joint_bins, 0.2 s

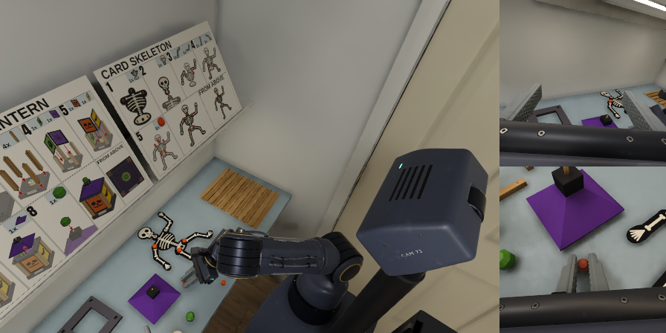R joints -57 80 -52 118 131 64 38, 438 40 14, 35 61 -71, 87 -50 0, 14. L joints 62 12 -1 142 91 77 12, 361 307 246, 92 -39 -7, -38 -92 6, 110. Torso joints 511. Base. Camera 68 346 1053, 36 -61 -70, -81 -58 10

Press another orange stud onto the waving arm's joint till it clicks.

123 118 120 130 118 124 140 0 128 128 128 128 128 128 128 255 128 128 128 128
